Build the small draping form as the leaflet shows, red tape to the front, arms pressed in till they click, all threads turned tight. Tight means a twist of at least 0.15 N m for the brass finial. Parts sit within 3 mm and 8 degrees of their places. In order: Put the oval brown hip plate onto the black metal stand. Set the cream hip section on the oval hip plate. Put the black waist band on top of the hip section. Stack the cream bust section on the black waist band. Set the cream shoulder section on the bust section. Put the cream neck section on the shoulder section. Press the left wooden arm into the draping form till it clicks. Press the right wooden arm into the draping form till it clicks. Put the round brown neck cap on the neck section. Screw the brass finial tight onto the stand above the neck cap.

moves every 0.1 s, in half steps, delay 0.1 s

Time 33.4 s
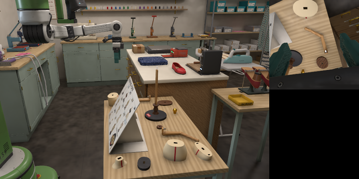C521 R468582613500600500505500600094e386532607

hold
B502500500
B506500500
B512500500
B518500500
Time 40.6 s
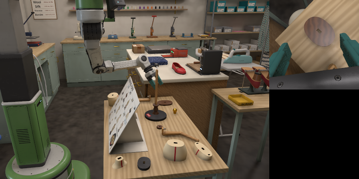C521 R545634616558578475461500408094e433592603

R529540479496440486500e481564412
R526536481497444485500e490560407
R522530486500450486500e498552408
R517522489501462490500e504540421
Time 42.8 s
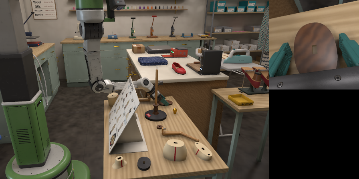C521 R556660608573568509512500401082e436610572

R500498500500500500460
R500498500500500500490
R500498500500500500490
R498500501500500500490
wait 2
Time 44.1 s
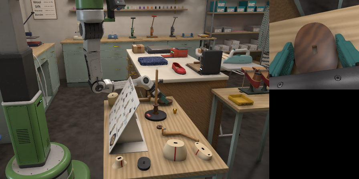C521 R556649608573568509512500401079e436610572

R494388487500518500500e499492524
R488390474500532500500e490480554
R481392463500546500500e486466578
R477394453500556500500e489456590
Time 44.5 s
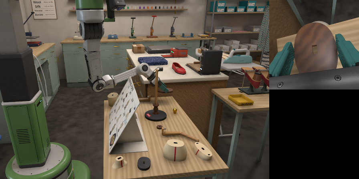C521 R554628604573568498496500400079e434606581

R474394452500560500500e499448594
R473396451498560501500e508444590
R473396451497560499500e518440586
R471394452499562498500e526436581
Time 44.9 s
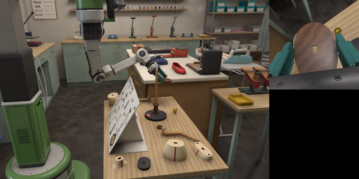C521 R548606594565569468455500411079e435594600

R470394453499562498500e536434574
R470396453498560501500e543432567
R473404458498554501500e545432559
R474414464499548498500e539432553
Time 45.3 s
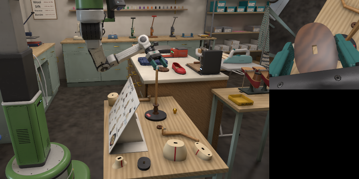C521 R542584584545569443421500438079e444580615

R481434474499538498500e531448537
R486456483498526501500e526466521
R493478490498512501500
hold
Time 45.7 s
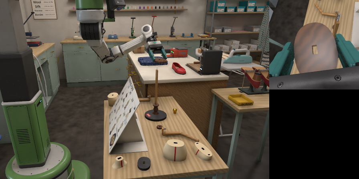C521 R538571579529568433409500460079e449572621

hold
R500500500500500500500
R499500498
R494500480
R489502457
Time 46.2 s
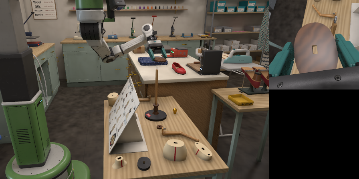C521 R538571578529568433408500460079e449572620

R484504434
R483504423
R482504424e501518487
R485504436499500498500
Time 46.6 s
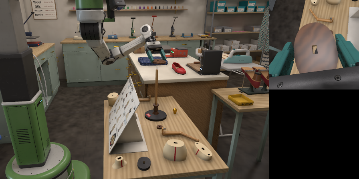C521 R534572562529568433409500460079e449577617

R489506457
R494512475
R497518488
R500524496
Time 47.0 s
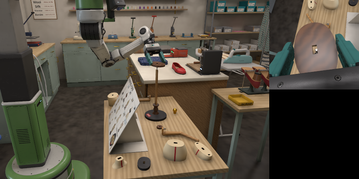C521 R533574556530568433409500459079e449580615

R500526500
R498526501
R500522500
R500516500
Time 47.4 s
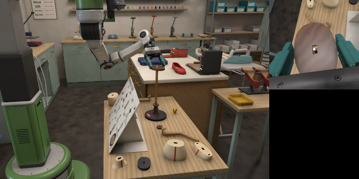C521 R533580556530568433409500460079e447584612

R500508500
hold
R500500500
hold
R500504500
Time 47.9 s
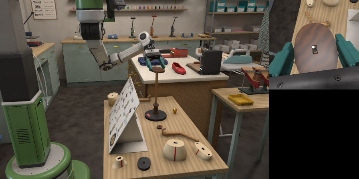C521 R533582556530568433409500460079e446584611

R500524500
R500550500e480522480
R500576500e471532469
R500592500e468540458
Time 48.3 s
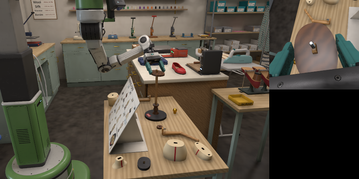C521 R533592556530568433409500460079e442589607

R500598500e469540456
R500600500e472534456
R500600500e476530459
R500600500e480528461
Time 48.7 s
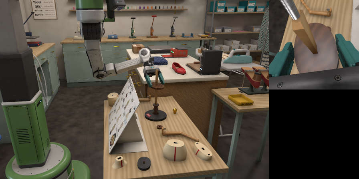C521 R533613556530568433409500460079e436597597

R500598500e483524466
R500592500
R500576500
R500558500
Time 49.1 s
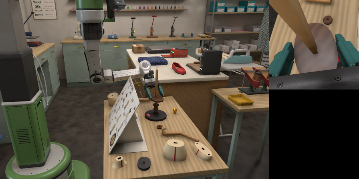C521 R533634556530568433409500460079e433601590

R500538500
R500524500
hold
R500502500500500500513
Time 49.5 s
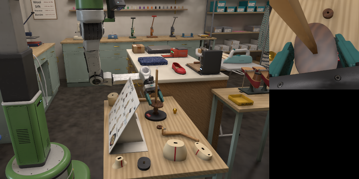C521 R533638556530568433409500460079e433602589

hold
hold
hold
hold
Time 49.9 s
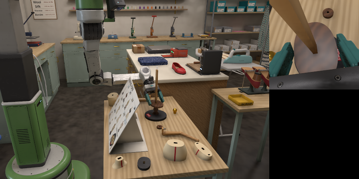C521 R533639556530568433409500460092e433602589

hold
hold
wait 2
R493480514
R485456531
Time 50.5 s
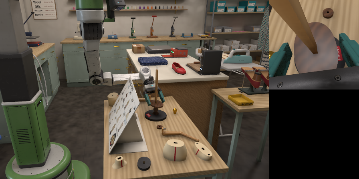C521 R532637557530568433408500460092e432602589

R480434546
R478418550
R484402534e494466547
R492392517
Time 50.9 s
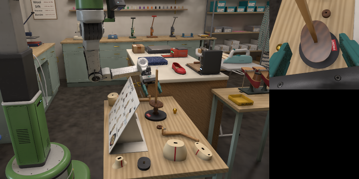C521 R528617566530568433409500459092e430596597

R498390504
R500390500
R499390498e526460548
R500392500e528452551
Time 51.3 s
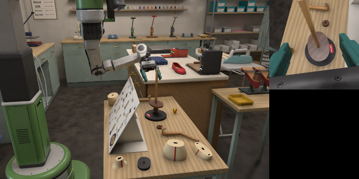C521 R528597567530568433409500460092e434589607

R500400500
R501412497
R501432497
R502454499
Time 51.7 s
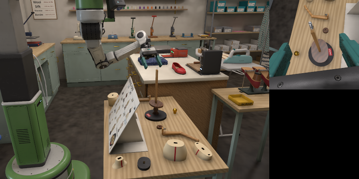C521 R528578566530568433409500460092e440580615

R502476499
R500492500
hold
hold
hold
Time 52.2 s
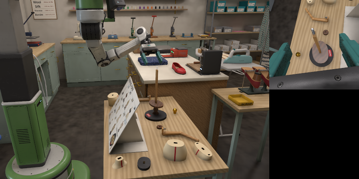C521 R528575566530568433409500460092e441578616

B500495500
B500485501
B500474501
B501464500
